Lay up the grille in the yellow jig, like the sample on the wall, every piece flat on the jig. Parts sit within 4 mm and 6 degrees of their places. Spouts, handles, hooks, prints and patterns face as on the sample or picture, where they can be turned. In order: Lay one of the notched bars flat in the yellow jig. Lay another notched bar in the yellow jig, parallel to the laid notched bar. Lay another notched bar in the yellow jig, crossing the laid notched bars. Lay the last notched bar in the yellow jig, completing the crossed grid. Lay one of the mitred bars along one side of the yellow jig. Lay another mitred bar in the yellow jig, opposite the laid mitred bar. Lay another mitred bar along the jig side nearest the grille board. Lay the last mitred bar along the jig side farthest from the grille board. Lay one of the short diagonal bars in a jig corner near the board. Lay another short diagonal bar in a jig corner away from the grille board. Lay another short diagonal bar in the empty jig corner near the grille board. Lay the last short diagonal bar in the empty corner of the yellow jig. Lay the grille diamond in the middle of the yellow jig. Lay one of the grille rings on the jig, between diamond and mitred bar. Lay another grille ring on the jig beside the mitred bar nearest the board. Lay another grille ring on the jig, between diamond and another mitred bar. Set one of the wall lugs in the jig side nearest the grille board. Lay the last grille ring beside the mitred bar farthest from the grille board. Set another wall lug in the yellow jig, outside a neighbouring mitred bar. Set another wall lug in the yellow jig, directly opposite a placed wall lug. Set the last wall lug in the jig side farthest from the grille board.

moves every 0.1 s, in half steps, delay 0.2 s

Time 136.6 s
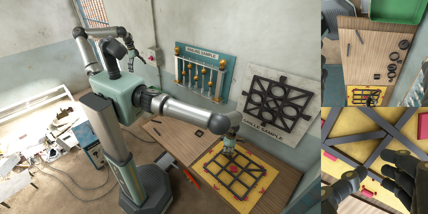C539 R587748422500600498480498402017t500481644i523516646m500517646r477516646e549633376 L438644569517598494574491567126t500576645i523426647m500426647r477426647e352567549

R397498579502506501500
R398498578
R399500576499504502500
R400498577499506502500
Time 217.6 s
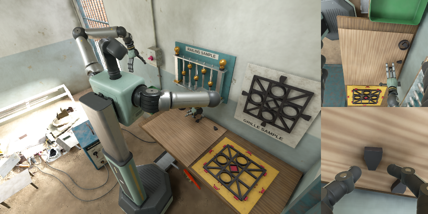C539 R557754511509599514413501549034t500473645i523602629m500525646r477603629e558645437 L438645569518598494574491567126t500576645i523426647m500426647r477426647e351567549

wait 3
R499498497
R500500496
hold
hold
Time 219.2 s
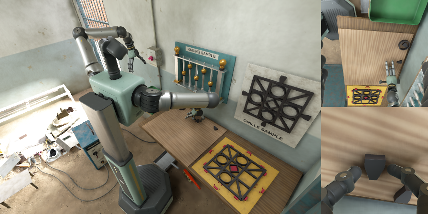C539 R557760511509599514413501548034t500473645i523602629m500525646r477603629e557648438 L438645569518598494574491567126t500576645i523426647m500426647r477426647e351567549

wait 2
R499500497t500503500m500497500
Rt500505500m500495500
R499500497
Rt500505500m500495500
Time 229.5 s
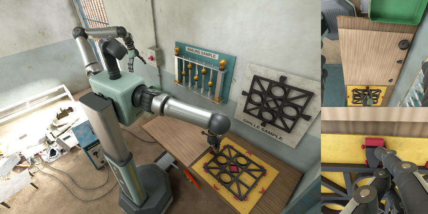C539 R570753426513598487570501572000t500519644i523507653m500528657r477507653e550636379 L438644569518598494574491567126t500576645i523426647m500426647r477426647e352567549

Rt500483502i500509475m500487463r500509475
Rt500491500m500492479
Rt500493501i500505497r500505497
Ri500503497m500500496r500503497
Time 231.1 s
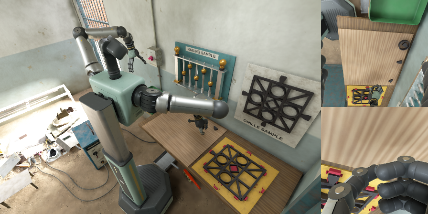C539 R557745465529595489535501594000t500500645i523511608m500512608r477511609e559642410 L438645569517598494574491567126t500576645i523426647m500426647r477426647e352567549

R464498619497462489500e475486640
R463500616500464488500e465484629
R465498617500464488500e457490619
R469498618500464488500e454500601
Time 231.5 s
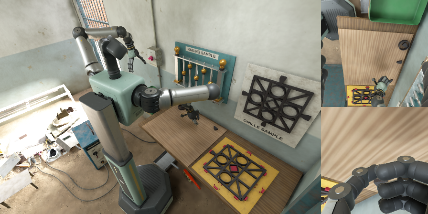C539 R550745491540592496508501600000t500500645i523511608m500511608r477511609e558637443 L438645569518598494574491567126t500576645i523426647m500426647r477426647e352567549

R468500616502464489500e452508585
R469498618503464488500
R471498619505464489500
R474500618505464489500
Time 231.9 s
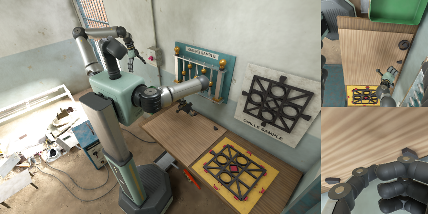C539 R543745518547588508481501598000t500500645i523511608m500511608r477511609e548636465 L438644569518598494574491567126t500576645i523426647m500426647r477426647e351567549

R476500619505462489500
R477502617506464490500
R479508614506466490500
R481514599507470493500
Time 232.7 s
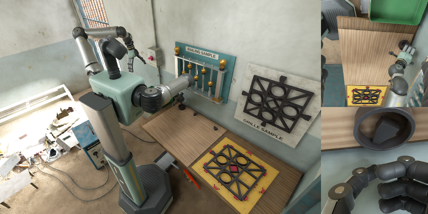C539 R534749566549580536439502579000t500500645i523511608m500511608r477511609e527642487 L438645569518598494574491567126t500576645i523426647m500426647r477426647e351567549

R500514500
R500508496
hold
hold
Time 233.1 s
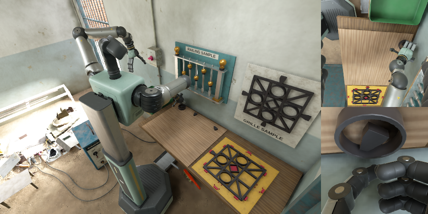C539 R533753569548579538436502577000t500500645i523511608m500511608r477511609e524645489 L438645569518598494574491567126t500576645i523426647m500426647r477426647e351567549

hold
hold
R500498496
R501498494
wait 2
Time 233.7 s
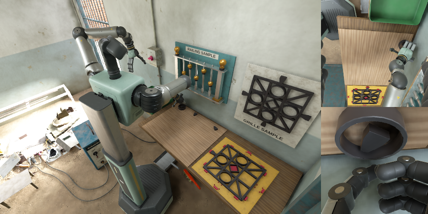C539 R534754569548579538436502577000t500500645i523511608m500511608r477511609e524646489 L438645569518598494574491567126t500576645i523426647m500426647r477426647e351567549

hold
R495490492
R488480485499500502500
R470474472498500503500
R454476457494500506500
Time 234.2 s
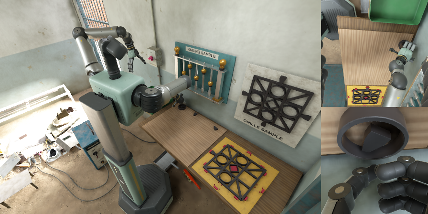C539 R533753568548579538436501577000t500500645i523511608m500511608r477511609e525645488 L438645569518598494574491567126t500576645i523426647m500426647r477426647e351567549

R436476444492500509500
R430480438490500513500
R438486448485500517500e508492495
R459492463482500522500e504492498
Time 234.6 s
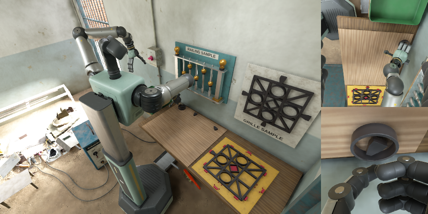C539 R524748560544583536436501577000t500500645i523511608m500511608r477511609e529642486 L438645569518598494574491567126t500576645i523426647m500426647r477426647e351567549

R503500499482502522500e503492499
R539508531483500520500
R547512541489500514500
R536514529494500510500
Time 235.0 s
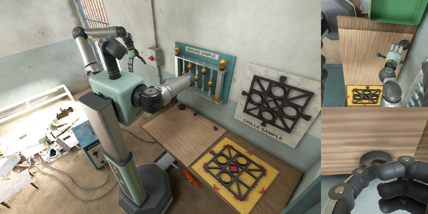C539 R516747553532591525436501577000t500500645i523511608m500511608r477511609e531640485 L437645569518598494574491567126t500576645i523426647m500426647r477426647e351567549

R519516514
R506514501
R500508496
hold
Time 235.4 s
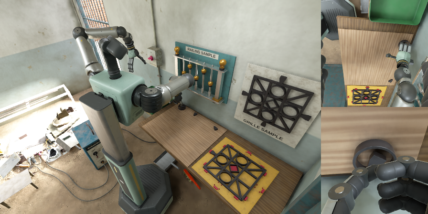C539 R523750560524595519436501577000t500500645i523511608m500511608r477511609e528642487 L438645569518598494574491567126t500576645i523426647m500426647r477426647e351567549

hold
hold
R501502498
R504504500
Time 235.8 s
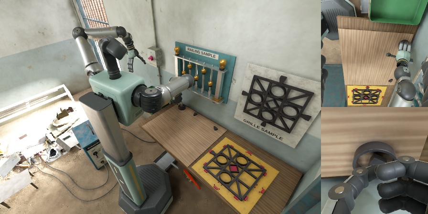C539 R523752560525595519436501577000t500500645i523511608m500511608r477511609e528643487 L438645569518598494574491567126t500576645i523426647m500426647r477426647e351567549

R506506501
R504508500
R501510498
R501510498
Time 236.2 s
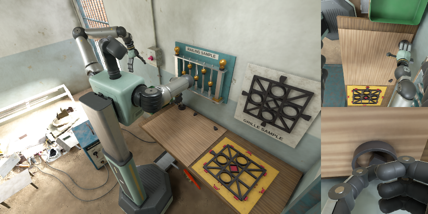C539 R524753561525595519436501577000t500500645i523511608m500511608r477511609e528643487 L438645569518598494574491567126t500576645i523426647m500426647r477426647e351567549

R501508498
R501508498500500500500
R499510497
R500510496
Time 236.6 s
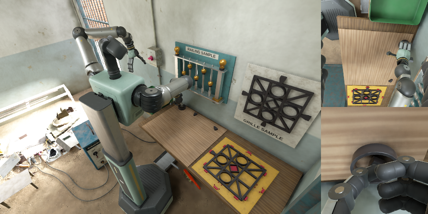C539 R525755561525595519436501577000t500500645i523511608m500511608r477511609e527645487 L438645569518598494574491567126t500576645i523426647m500426647r477426647e351567549

R500510496
R499510497
R499508497
R500496496t500499501
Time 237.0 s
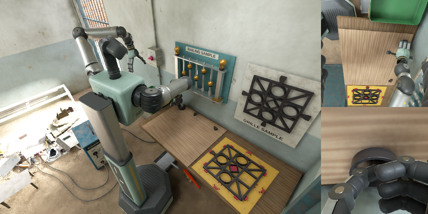C539 R525758561525595519436501577000t500500645i523511608m500511608r477511609e526647487 L438645569518598494574491567126t500576645i523426647m500426647r477426647e351567549

hold
hold
hold
hold
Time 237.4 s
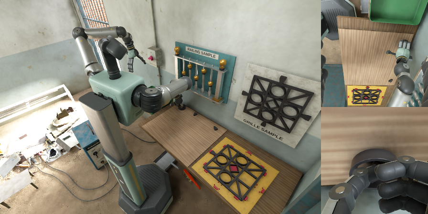C539 R524758561525595519436501577000t500500645i523511608m500511608r477511609e526647487 L438645569518598494574491567126t500576645i523426647m500426647r477426647e351567549

hold
R497498493
R492498490
R483498485
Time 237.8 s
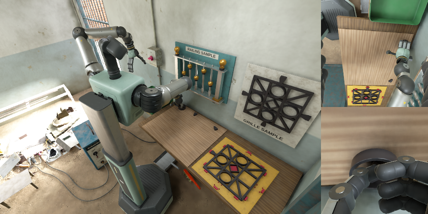C539 R524758561525595519436501577000t500500645i523511608m500511608r477511609e526647487 L438645569518598494574491567126t500576645i523426647m500426647r477426647e351567549

R478498479
R472498473
R470498472
R470498472
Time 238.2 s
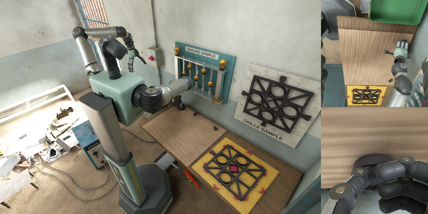C539 R521758558525595519436501577000t500500645i523511608m500511608r477511609e527647486 L438645569518598494574491567126t500576645i523426647m500426647r477426647e351567549

R474498474
R481498481
R489498488
R497494493
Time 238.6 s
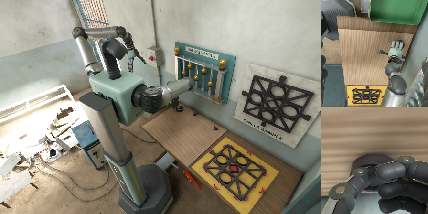C539 R515758553525595519436501577000t500500645i523511608m500511608r477511609e529647485 L438645569518598494574491567126t500576645i523426647m500426647r477426647e351567549

R502490497
R503480499
R499474497
R498466496e501478506
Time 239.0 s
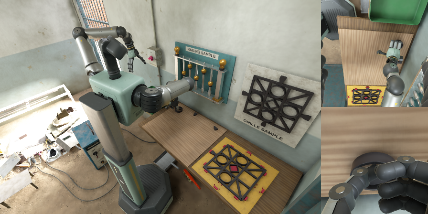C539 R514757552525595519436501577000t500500645i523511608m500511608r477511609e529647484 L438645569518598494574491567126t500576645i523426647m500426647r477426647e351567549

R498466496
R498476496
hold
hold
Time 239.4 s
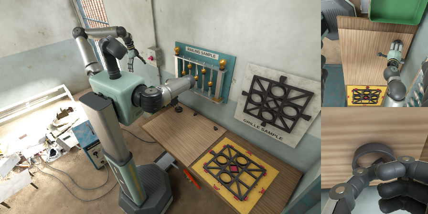C539 R514750552525595519436501576000t500500645i523511608m500511608r477511609e531642484 L438645569518598494574491567126t500576645i523426647m500426647r477426647e351567549

hold
Rt500496502i500502505m500500504r500501504
Rt500478507i500517524m500509521r500516524
Rt500455508i500550536m500533537r500552535
Rt500441503i500581520m500550534r500576523
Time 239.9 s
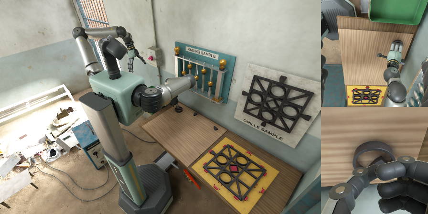C539 R514750551525595519436501577000t500500645i523511609m500512609r477511609e531642484 L438645569518598494574491567126t500576645i523426647m500426647r477426647e351567549

Rt500445496m500553518r500571502
Rt500461493i500543489m500535503r500543489
Rt500475492i500517490m500517498r500518490
Ri500510492r500510492
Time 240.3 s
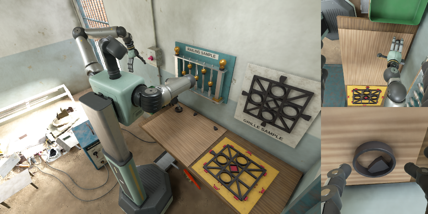C539 R514750551525595519436501577091t500449653i523582642m500557649r477580642e531642484 L438645569518598494574491567126t500576645i523426647m500426647r477426647e351567549

Ri500507494
R503496499499500502500t500501499m500497500
R506492501498498503500t500506500m500493500
R511492505495496504500t500509500m500490500
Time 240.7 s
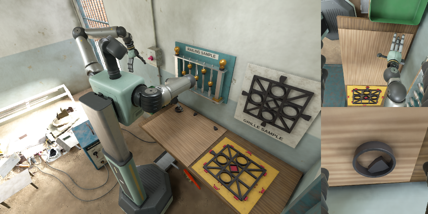C539 R514750551525595519436501577126t500426646i523600631m500574647r477600631e531642484 L438645569518598494574491567126t500576645i523426647m500426647r477426647e351567549

R519494512492494509500t500510499m500490499
R520502513491494511500t500509499m500490499
R519510512492494509500t500508499m500490499
R512516507494496506500t500506500m500490500
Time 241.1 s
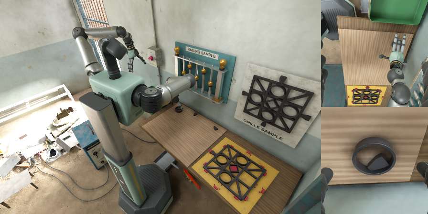C539 R516749553520597516434501575112t500434646i523602629m500564647r477602629e531641485 L438645569518598494574491567126t500576645i523426647m500426647r477426647e351567549

R506516501498498503500t500506500m500495500
R501512498t500507500m500495500
R500506496t500499500m500496500
Rt500503501i500497503m500487500r500497502
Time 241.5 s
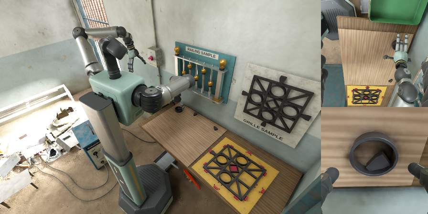C539 R518752555515598512431502573093t500442645i523602629m500553646r477602629e529643486 L438645569518598494574491567126t500576645i523426647m500426647r477426647e351567549

Rt500499499i500501500m500499500r500501500
Rt500504499m500502500
R499502497t500504499i500501499
R499510497
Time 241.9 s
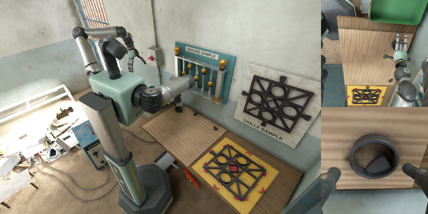C539 R518753555515598512431501573083t500444646i523602630m500544646r477601630e529644486 L438645569518598494574491567126t500576645i523426647m500426647r477426647e351567549

R502516497
R502518497i500502498
R501514498
R499512497
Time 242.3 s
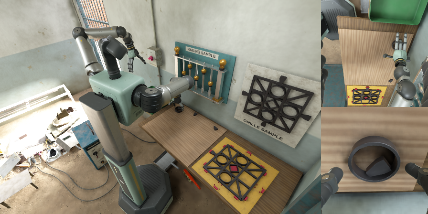C539 R519755555515598512431502573084t500447645i523601631m500550646r477603629e528645486 L438645569518598494574491567126t500576645i523426647m500426647r477426647e351567549

R499506497
hold
hold
R499500497t500502500i500502498m500498500
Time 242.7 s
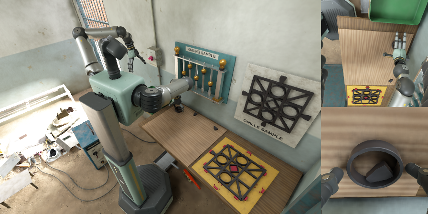C539 R519758555515598512431501573084t500448645i523601631m500550646r477603629e527647486 L438645569518598494574491567126t500576645i523426647m500426647r477426647e351567549

Rt500505500m500495500
hold
Rt500504500m500495500
Rt500503500m500495500
Rm500495500
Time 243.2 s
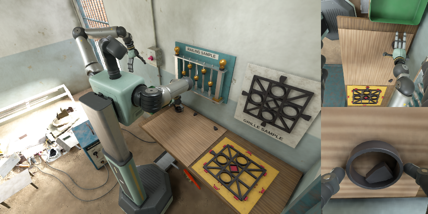C539 R519758555515598512431501573078t500451645i523600631m500546646r477603629e527647486 L438645569518598494574491567126t500576645i523426647m500426647r477426647e351567549

Rt500503500m500500501
Rt500501500i500502498m500496500
Rt500505500i500500499m500489499r500496503
Rt500509500i500497503m500482498r500494505
Rt500511500i500494505m500482498r500494505
Rt500513500i500494505m500482498r500494505
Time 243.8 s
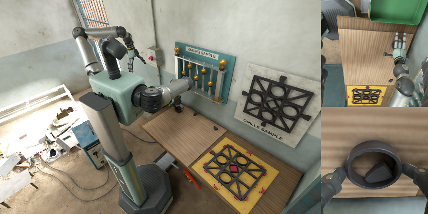C539 R519758555515598512431501573072t500453645i523599633m500542647r477601631e527647486 L438645569518598494574491567126t500576645i523426647m500426647r477426647e351567549

R499490497i500494504r500494505
R499482497t500513499i500495503r500493505
R501470498i500496502r500493504
R503464492500498500500i500494504r500493504
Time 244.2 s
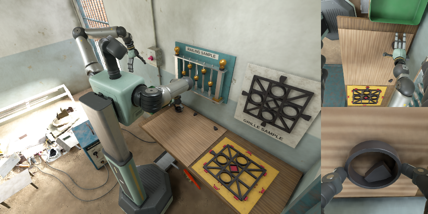C539 R518757555515598512431501573071t500453645i523591638m500542647r477594636e527647486 L438645569518598494574491567126t500576645i523426647m500426647r477426647e351567549

R512462472500490500500i500493504m500481497r500493504
R526464448500482500500i500493504r500493504e553464460
R541472419499474502500i500497502r500493504e572460434
R552480398499466502500i500497501r500494503e579464415
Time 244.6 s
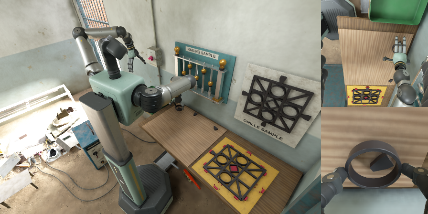C539 R520750552514598513428502569071t500454645i523585642m500542647r477586641e532643484 L437645569518598493574491567126t500576645i523426647m500426647r477426647e351567549

R557486385499460502500e578468398
R557492382499458502500e569474390
R556496387499458502500i500497501r500498501e556476391
R557500385499458502500
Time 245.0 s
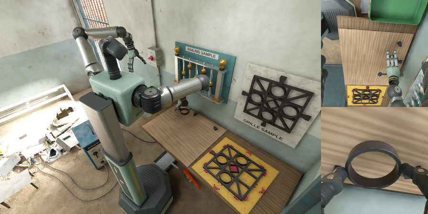C539 R531747530510598515412501548071t500454645i523581644m500542647r477579645e548634465 L438644569518598494574491567126t500576645i523426647m500426647r477426647e351567548

R558498388499460502500e537494379
R559498386497460501500e527504378
R558498383498458499500e516510371
R557498385498458499500
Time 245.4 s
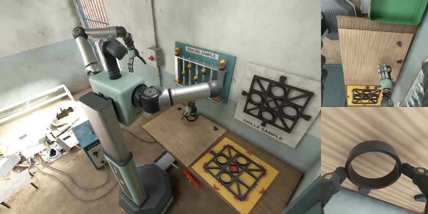C539 R544747505503599516402500519070t500454645i523578645m500542647r477578645e559631440 L438645569518598494574491567126t500576645i523426647m500426647r477426647e351567549

R557498385497458501500e497504387
R560496389498458499500e489500392
R559500386498460499500
R558498388498458499500
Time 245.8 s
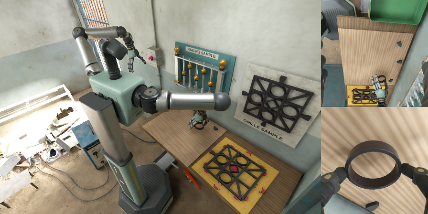C539 R557747480498599515401500488071t500454645i523578645m500542647r477578645e561631412 L438644569518598494574491567126t500576645i523426647m500426647r477426647e351567549

R558498383497458498500
R557498385497458498500
R559498386498458496500
R556498387499458497500
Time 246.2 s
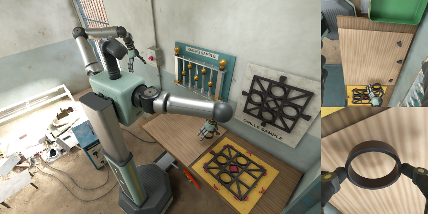C539 R569747455494599512409499458070t500454645i523578645m500542647r477578645e556631391 L438645569518598494574491567126t500576645i523426647m500426647r477426647e352567549

R557498385497458498500
R555498388497458498500
R556498387498458496500
R556498387498458496500
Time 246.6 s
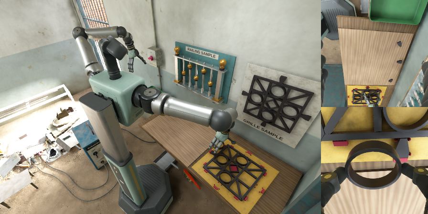C539 R582747431491599508426499432070t500454645i523578645m500542647r477578645e551631379 L438644569518598494574491567126t500576645i523426647m500426647r477426647e352567549

R557498385498458496500
R557498389498458496500
R556500387498458496500
R553502392498460496500
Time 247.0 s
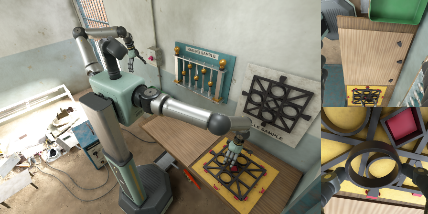C539 R595747406491599504451499413070t500454645i523578645m500542647r477578645e548631374 L438644569518598494574491567126t500576645i523426647m500426647r477426647e352567549

R548504400498464496500
R542508413498468496500
R530512436499474497500
R519516455498482499500
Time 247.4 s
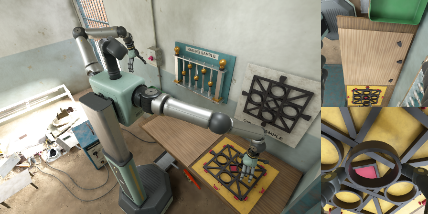C539 R606748383491600501477499403070t500454645i523578645m500542647r477578645e550633377 L438644569518598494574491567126t500576645i523426647m500426647r477426647e352567549

R508518476498492499500
R501520491
R498512499
hold
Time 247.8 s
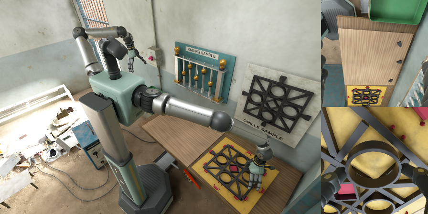C539 R610753375491600499488498401071t500454645i523578645m500542647r477578645e552636383 L438645569517598494574491567126t500576645i523426647m500426647r477426647e352567549

hold
hold
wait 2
R493496503
hold
